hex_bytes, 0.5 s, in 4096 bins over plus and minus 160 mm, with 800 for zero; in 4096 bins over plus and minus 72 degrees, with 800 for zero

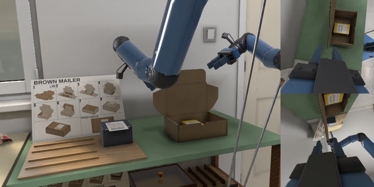R 346 78 1149, -83 50 -24, 28 1 -96, 40. L 42 150 1061, 52 81 28, 28 16 -95, 38. Base. Camera 376, -1 17 99, 100 4 0

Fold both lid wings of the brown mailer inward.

8017FF85B8027FB80C9268048028427CE8007E29FD800800800
